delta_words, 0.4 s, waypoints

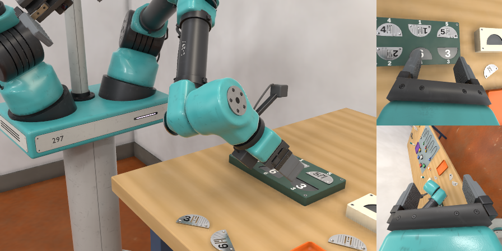R -185 82 670, 58 45 -68, -75 63 -23, 94. L 177 364 731, 66 69 30, 43 -1 -90, 72. Camera 428, 0 37 93, 100 -1 0

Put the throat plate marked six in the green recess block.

R right 0 L left 93 down 8 near 135 tipnear 1 cw 13 tipleft 2
